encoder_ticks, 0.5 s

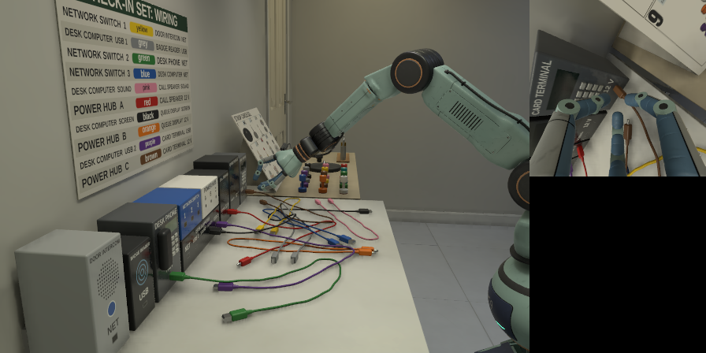R joints 34 35 85 90 31 75, 659 -309 58, 80 1 -60, -60 0 -80, 25, tips 0 -21 146, 17 10 146, -18 10 147. Torso joints 115. Base. Camera 394 1000 381, 18 -96 -22, -98 -19 -1
2430,2441,3011,3074,2398,2896,25,0,-21,146,17,10,146,-18,10,147,115,0,0,2048

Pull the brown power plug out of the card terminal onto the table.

2429,2442,3014,3100,2393,2871,25,0,-21,147,18,10,146,-18,10,147,115,0,0,2048
